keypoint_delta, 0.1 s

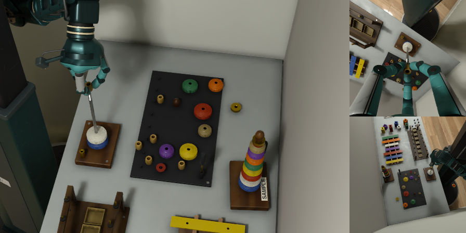R -199 1071 878, 0 100 0, 12 0 99, 13, tips 0 -14 153, 12 7 153, -14 8 152. Base. Camera 1332, 1 81 59, 100 -1 0

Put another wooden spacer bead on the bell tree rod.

R499507499502499513499499488t500508496i490494494m510494494 B500500500
